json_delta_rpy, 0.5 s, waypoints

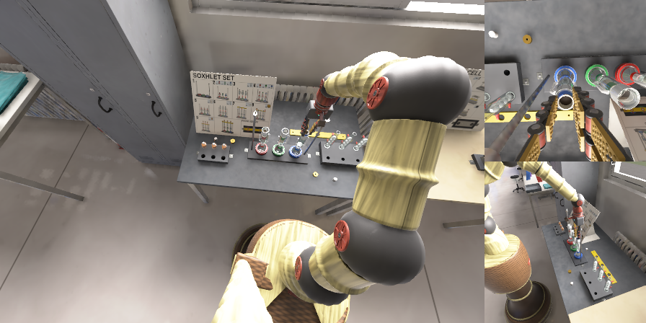R 615 56 979, 0 0 -100, -20 98 0, 23. Base. Camera 37 210 1736, 40 12 -91, 29 -96 0

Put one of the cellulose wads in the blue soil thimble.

{"arm": {"position": {"x": -0.1, "y": 0.0, "z": 0.4}, "rotation": {"roll": 0.2, "pitch": 0.1, "yaw": -0.3}, "grip": 0.27}, "base": {"forward": 0.6, "left": -0.5, "turn_left": 0.0}}
